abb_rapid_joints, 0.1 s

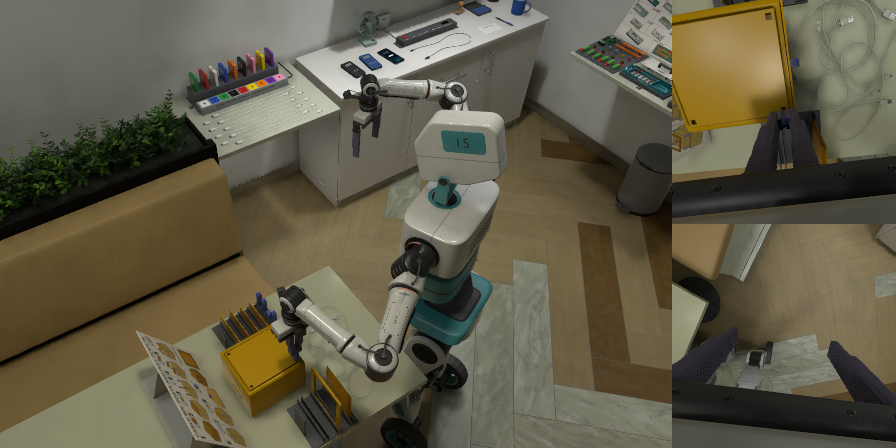R joints 125 40 -110 82 -65 97 -142, 500 -259 392, 0 0 -100, 0 -100 0, 128. L joints 116 110 -108 115 -95 99 -15, 272 525 213, 1 0 -100, -36 -93 0, 15. Torso joints 391. Base. Camera -399 1376 1906, 37 -59 -72, -84 -55 2
T_ROB_R: MoveAbsJ [125.3,40.4,-110.3,81.7,-64.6,97.5,-141.8], vmax, fine, tool0;
T_ROB_R: g_MoveTo 128.0;
T_ROB_L: MoveAbsJ [116.0,110.2,-107.7,115.4,-94.9,99.2,-14.9], vmax, fine, tool0;
T_ROB_L: g_MoveTo 15.1;
Set_torso [391.1];
Set_base [0.0,0.0,0.0];

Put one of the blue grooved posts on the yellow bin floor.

T_ROB_R: MoveAbsJ [125.3,40.2,-110.3,81.6,-64.5,97.6,-141.7], vmax, fine, tool0;
T_ROB_L: MoveAbsJ [115.6,110.4,-108.0,114.9,-95.3,99.2,-15.6], vmax, fine, tool0;
T_ROB_L: g_MoveTo 0.0;
Set_base [0.0,0.1,0.0];
